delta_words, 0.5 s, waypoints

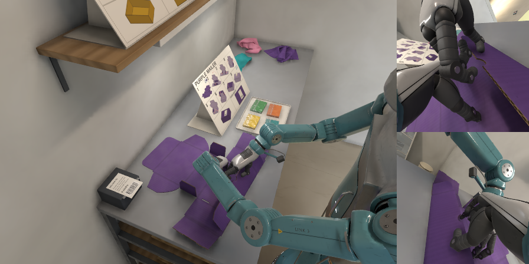R 125 829 616, -24 96 -12, -87 -27 -42, 31, tips 17 14 107, 16 77 107, 6 44 75. L 69 873 659, -1 100 4, -46 3 -89, 96, tips 14 12 122, 21 -105 124, 4 -108 125. Base. Camera 1667, -1 68 73, 100 2 0

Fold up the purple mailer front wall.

R right 60 up 30 near 10 tipaway 1 ccw 7 tipright 2 close 2t500501499i500500500m500500500 L right 4 down 18 near 8 tipnear 2 tipright 1 close 8t508497500i500500500m503509502 B500501500
